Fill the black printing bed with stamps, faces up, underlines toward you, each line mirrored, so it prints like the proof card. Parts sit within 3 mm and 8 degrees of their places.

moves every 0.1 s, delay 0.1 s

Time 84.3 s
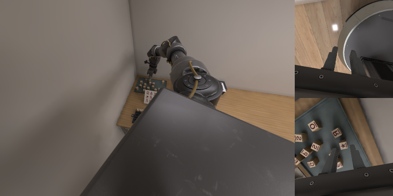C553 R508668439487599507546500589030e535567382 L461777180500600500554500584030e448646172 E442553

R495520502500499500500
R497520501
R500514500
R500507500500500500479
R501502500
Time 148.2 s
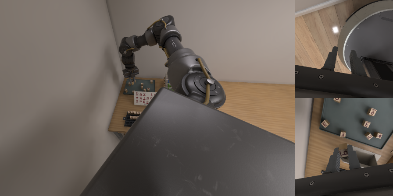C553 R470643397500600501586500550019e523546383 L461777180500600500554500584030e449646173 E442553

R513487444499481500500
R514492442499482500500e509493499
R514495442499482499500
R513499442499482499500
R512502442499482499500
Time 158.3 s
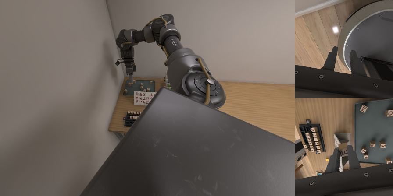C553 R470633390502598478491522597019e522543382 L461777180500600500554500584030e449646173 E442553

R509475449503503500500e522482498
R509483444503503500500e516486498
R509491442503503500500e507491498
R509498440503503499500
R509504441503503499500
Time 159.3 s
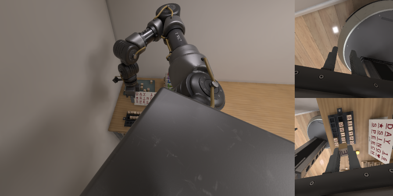C553 R479627338500600492501508600019e521537381 L461777180500600500554500584030e449646173 E442553

R505550470504503500500
R503553479503503500500
R503556485503503500500
R502555491503503500500
R502551496
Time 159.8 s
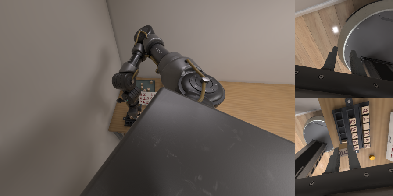C553 R481652324500600498506502600019e499557377 L461777180500600500554500584030e449646173 E442553

R500540499e501532494
R500529500
R500517500
R500509500
R500504500
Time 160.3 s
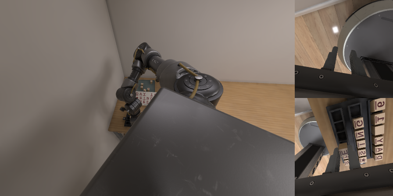C553 R481670322500600499507501600019e498572375 L461777180500600500554500584030e448646172 E442553

R500501500501500500500
hold
hold
hold
hold
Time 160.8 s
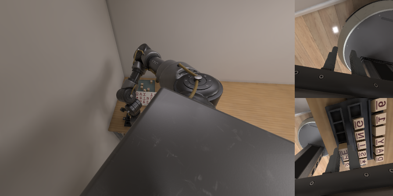C553 R481671322500600500507500600019e498573375 L461777180500600500554500584030e448646172 E442553

R500501500
R500502500
R500504500
R500505500
R500506500
R500506500
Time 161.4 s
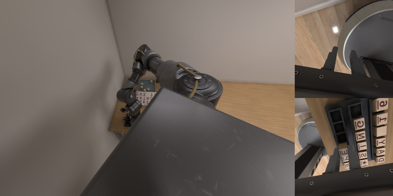C553 R481673323500600500507500600019e498574374 L461777180500600500554500584030e448646172 E442553

R500507499
R500505499
hold
hold
hold
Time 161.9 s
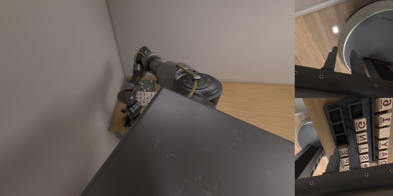C553 R481675322500600501507499600019e498576374 L461777180500600500554500584030e448646172 E442553

R500500500499500500511
hold
hold
hold
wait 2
R501489500500500500503
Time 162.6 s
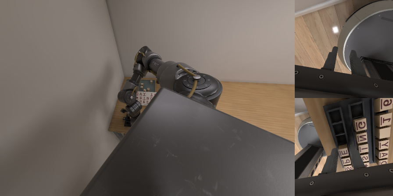C553 R481675323500600500507500600030e499576374 L461777180500600500554500584030e448646172 E442553

R501478500500502500500
R499467503500509500500
R497462506498518499500
R495461513497529499500e514462511
R493466519495537498500
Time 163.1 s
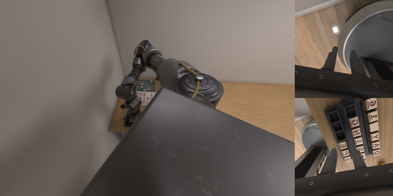C553 R481664324500600499519501598033e500568376 L461777180500600500554500584030e448646172 E442553

R492472525495541499500
R490477530495542500500
R488481532495542501500
R487485534495542501500
R486488535495542502500e534490504
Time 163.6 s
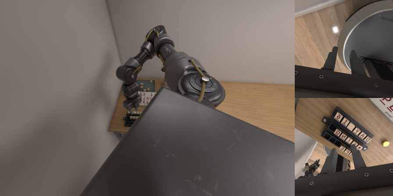C553 R476651336497600491576508564033e516555382 L461777180500600500554500584030e449646173 E442553

R486490536496541503500
R486493537497541503500
R487494536497541504500
R486496537497541504500
R486497538498540505500
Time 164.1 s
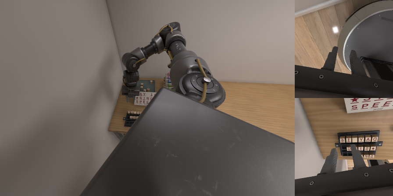C553 R470646354485598490599515498033e531552383 L461777180500600500554500584030e449646173 E442553

R484498543499536504500
R482500549500530503500e501499501
R480502553500518502500e492498500
R480506555501507501500e485499500
R480510555
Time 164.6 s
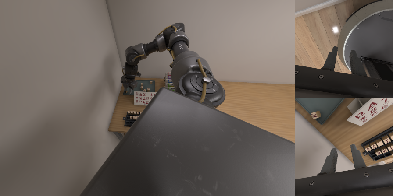C553 R462645376476597499582520446033e534553383 L461777180500600500554500584030e449646173 E442553

R481516553
R483526547
R486535540
R491539527
R495535514
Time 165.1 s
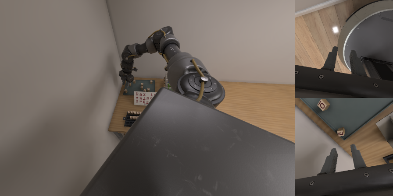C553 R453655401476597499581520445033e521558382 L461777180500600500554500584030e449646173 E442553

R498525504
R500515500
R500507499
hold
hold
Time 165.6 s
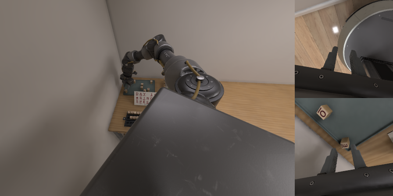C553 R452666405476597500581520445033e515565381 L461777180500600500554500584030e449646173 E442553

hold
hold
R496506498
R492512497
R493520497
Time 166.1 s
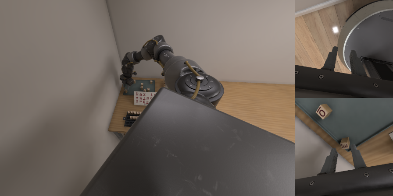C553 R451668404476597500581520445033e514565381 L461777180500600500554500584030e449646173 E442553

R496522500
R500518500
R501509500500500500476
R500503500
hold
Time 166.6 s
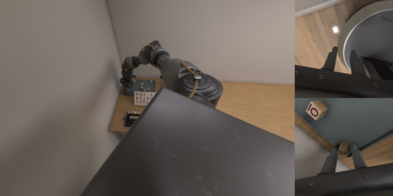C553 R449676404476597500581520445027e510571379 L461777180500600500554500584030e449646172 E442553

hold
R500501500
hold
hold
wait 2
R500494500
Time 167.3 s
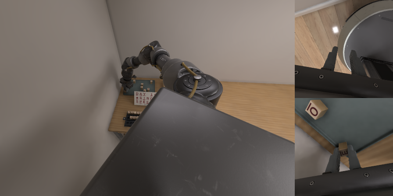C553 R449676404476597500581520445019e510571379 L461777180500600500554500584030e449646173 E442553

R500486500
R500477500e508482504
R500471499e508479505
R502461495e514473506
R503452489e521470506
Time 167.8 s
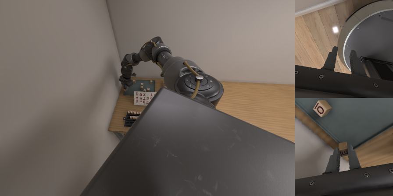C553 R450668404476597500581520445019e513566380 L461777180500600500554500584030e449646172 E442553

R508451477e528471506
R511455464e531475504
R514465454e529481503
R516474447e525486503
R518484443
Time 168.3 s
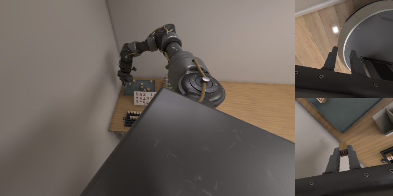C553 R453647391475597501581521445019e525553383 L461777180500600500554500584030e448646172 E442553

R518489442499498500500
R518494442499491499500
R517497444498482498500
R515501451498470497500
R513503457498462496500e489497500
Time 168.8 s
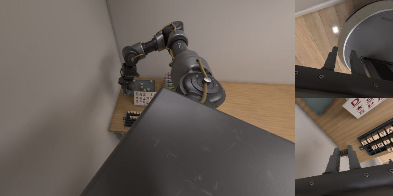C553 R462641363476597497587520455019e532551383 L461777180500600500554500584030e449646173 E442553

R512504462499457495500
R511504465499456495500
R511506466500457496500
R511507467501458496500
R511510467502457496500e461501496
